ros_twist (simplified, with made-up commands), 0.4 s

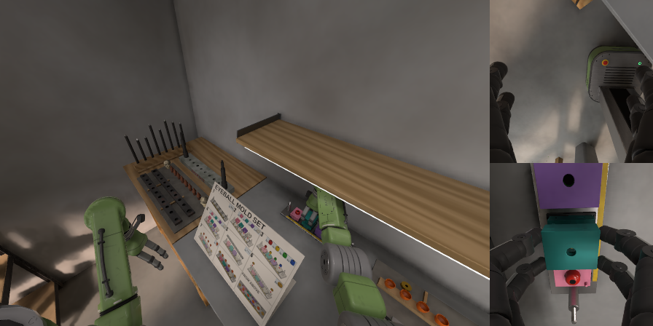R 640 -267 71, 1 1 -100, -74 67 0, 53, tips 18 -35 146, 18 34 146, -18 34 146, -18 -35 146. L 370 380 136, 0 0 -100, 0 -100 0, 126, tips 18 74 147, 18 -74 147, -18 -74 147, -18 74 147. Base. Camera 121 7 751, 80 6 -59, 7 -100 0

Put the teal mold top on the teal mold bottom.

right_twist: {linear: {x: 0.000, y: -0.001, z: -0.028}, angular: {x: -0.02, y: 0.02, z: 0.00}}
right_gripper: {position: 0.038}
right_thumb: {thumb_x: 0.000, thumb_y: 0.000, thumb_z: 0.000}
right_index: {index_x: 0.000, index_y: 0.000, index_z: 0.000}
right_middle: {middle_x: 0.000, middle_y: 0.000, middle_z: 0.000}
right_ring: {ring_x: 0.000, ring_y: 0.000, ring_z: 0.000}
left_twist: {linear: {x: 0.000, y: 0.000, z: 0.000}, angular: {x: 0.00, y: 0.00, z: 0.00}}
left_gripper: {position: 0.126}
left_thumb: {thumb_x: 0.000, thumb_y: 0.000, thumb_z: 0.000}
left_index: {index_x: 0.000, index_y: 0.000, index_z: 0.000}
left_middle: {middle_x: 0.000, middle_y: 0.000, middle_z: 0.000}
left_ring: {ring_x: 0.000, ring_y: 0.000, ring_z: 0.000}
cmd_vel: {linear: {x: 0.000, y: 0.000}, angular: {z: 0.000}}
